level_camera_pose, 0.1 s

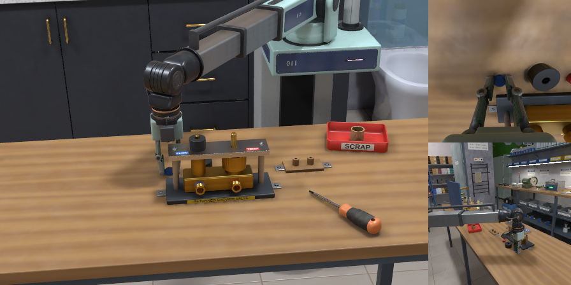R -124 781 1384, 0 100 0, 100 0 8, 23. Base. Camera 798, -1 46 89, 100 2 0
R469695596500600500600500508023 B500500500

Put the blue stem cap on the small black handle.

R469692596500600500600500508013
